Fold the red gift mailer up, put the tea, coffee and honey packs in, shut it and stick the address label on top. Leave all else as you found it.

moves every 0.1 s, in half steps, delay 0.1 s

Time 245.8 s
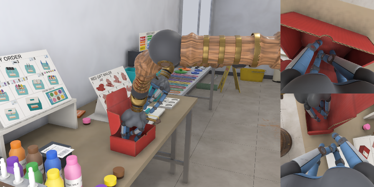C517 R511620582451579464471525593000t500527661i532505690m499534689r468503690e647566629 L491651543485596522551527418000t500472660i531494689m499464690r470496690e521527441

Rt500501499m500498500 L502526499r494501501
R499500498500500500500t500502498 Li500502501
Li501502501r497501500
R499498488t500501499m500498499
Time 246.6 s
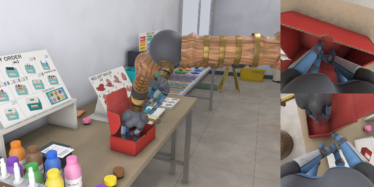C517 R510620575451579463473527593000t500528661i532505690m499535689r468503690e644566628 L490651543484596522551527418000t500472660i527494689m499464690r471496689e521527442

R460492461493512496500e453496482 Li508503501r497501501
R449492474493512496500 Li509503501r495501502
R448494485493510496500i502500500m500498500 Li509503501
R451498495495510495500t500501500 Li510503500
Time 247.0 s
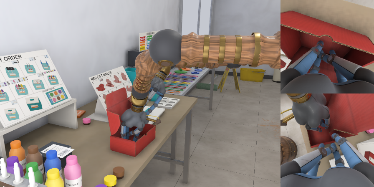C517 R501619567451579463482532593000t500527661i530505689m499534690r468503690e634565624 L490651543484596522551527418000t500472660i527494689m499464690r471496689e521527442

R457504501495508497500i504500501m500499499 Li510503500r493502502
R459508503496508499500t500502498i504500501m500498499 Li511503500r493501501
R461510502498508499500i504500501m500499499e466496480 Li507503499
R467506501498506499500i505500501m500498500 Li507503500r487502502
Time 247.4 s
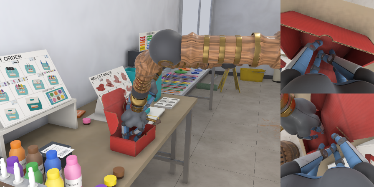C517 R492620567451579463489537592000t500528660i529505689m499535689r468503690e626564620 L490651543484596522551527418000t500472660i530494687m499464690r472496689e521527442

R480504503 Li510504502r490502502
Rm500497500 Li508503502r489503502
R496500501t500501499m501500500 Li506504503r488503502
Rt500501499i506501502m500498499 Lr487503502
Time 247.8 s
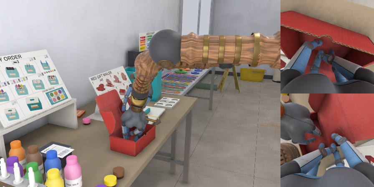C517 R488621568451579463491538592000t500527661i529505689m499535690r468503690e624564618 L490651543484596522551527418000t500472660i532494686m499464690r473495689e521527442

R498502501500500500500m501497499 Li506504503r486504501
Ri507501502 Li506504503r486504501
Ri508502502m500494499
Lr489504500
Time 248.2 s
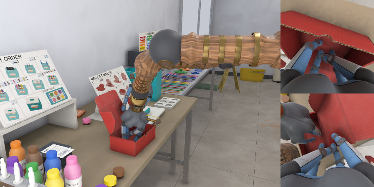C517 R488621568451579463491538592000t500528660i530505689m499535689r468503690e624564618 L490651543485596522551527418000t500472660i530495687m499464690r469495688e521527442

Ri509502502m500499499 Li507504503
Rt500500499i504501500m500499499 Li507504503r491505501
Ri502501500 Li507504503r492505502
Ri509502501 L503522495498500499500i507503503r493505503
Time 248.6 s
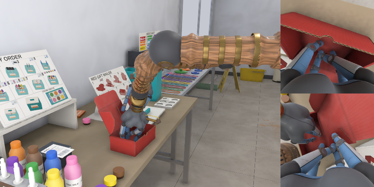C517 R488621568451579463491538592000t500527660i529505690m499534689r468503690e624564618 L491651544486596523551527418000t500472660i527495688m499464690r465496687e521528441

R500500500t500500501 Li509503503
R512498499502498499500t500500501i514503502m500497500 Li513503503r494505503
R539494498505494503500t500502499i514503501 L503524495i513503503
R564490499508490506500i513503501m500496500e550502530 Li514503503r494505503
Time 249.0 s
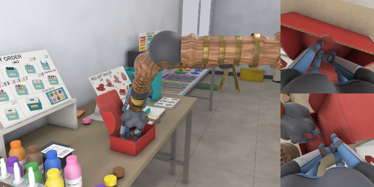C517 R490620568451579463490537592000t500527661i529504690m499534689r468503690e627565620 L490651543486596523550527418000t500472660i528495689m499464690r467496688e521527441

R575490502508486506500t500502498i512503500m500498500e559500534 Li515503503
R573494515508484506500t500503497i511502500e560504529 Lr495505502
R563502541510484506500i505501498m500498500e561506525 Li516503503
R555506556512482505500t500502499i500499500e549498522 Li516503503r493506502
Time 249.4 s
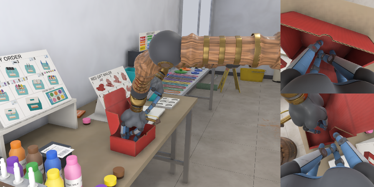C517 R505619570450579464479530593000t500528661i539507690m499535690r468503690e642565627 L490651543486596523550527418000t500472660i529495689m499464690r470496689e521527441

R542500549516478500500i495498500 Li517503503
R531494537520478497500t500502498i494498500m500496499 Lr492506502
R521490525519482495500t500500499i494499500 Li518503503r490506503
R517492516515486496500t500502498 Lr489506503
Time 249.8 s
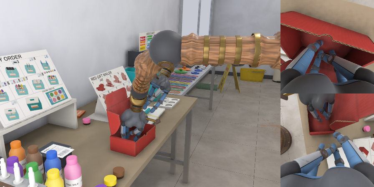C517 R514619581455583467465518592000t500527661i535506690m499536690r468503690e646560631 L490651543485596523550527418000t500472660i529495689m499464690r470496689e521527441

R511494509512490497500t500501499m500497499
R506496507508494498500t500504497
Rt500501499m500498499
Rt500502498 Li519502504r487506502
